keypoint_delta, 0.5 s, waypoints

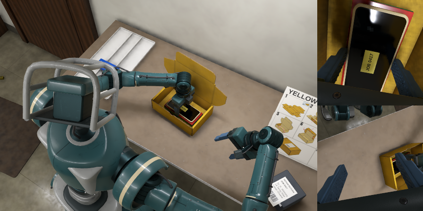R 203 1122 524, -55 80 23, -61 -57 54, 80. L 63 1328 833, 0 100 0, 66 0 75, 74. Base. Camera 1366, -3 84 54, 100 4 0

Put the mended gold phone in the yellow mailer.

R500500500 L500502501507501508490499488 B500500500
